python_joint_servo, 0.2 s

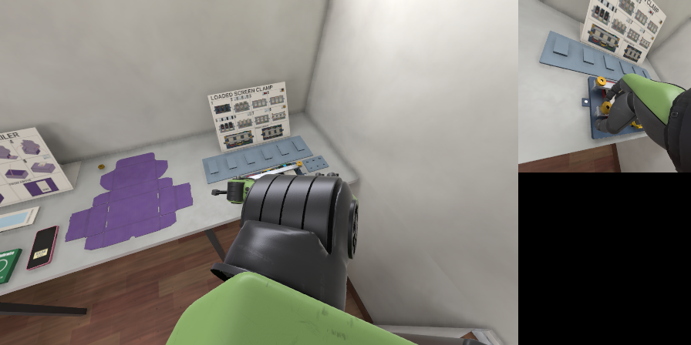R joints -23 39 106 -80 96, 306 -447 70, 1 3 -100, 20 -98 -3, 22, tips 16 25 124, 17 80 126, 6 43 74, -10 40 66. Torso joints 855. Base. Head -68 53. Camera 82 -70 803, 22 -56 -80, -93 -37 0
arm.servo_j([-0.407, 0.684, 1.849, -1.394, 1.674])
arm.gripper.move(0.022)
arm.move_thumb(0.016, 0.025, 0.124)
arm.move_index(0.017, 0.080, 0.126)
arm.move_middle(0.006, 0.043, 0.074)
arm.move_ring(-0.010, 0.040, 0.066)
torso.move(0.855)
base.move(0.000, 0.000, 0.000)
head.move(-1.191, 0.918)

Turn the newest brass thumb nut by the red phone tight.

arm.servo_j([-0.471, 0.727, 1.848, -1.370, 1.735])
arm.gripper.move(0.017)
arm.move_index(0.014, 0.068, 0.125)
arm.move_middle(0.007, 0.044, 0.074)
arm.move_ring(-0.010, 0.040, 0.065)
base.move(0.000, 0.000, -0.002)
head.move(-1.188, 0.918)
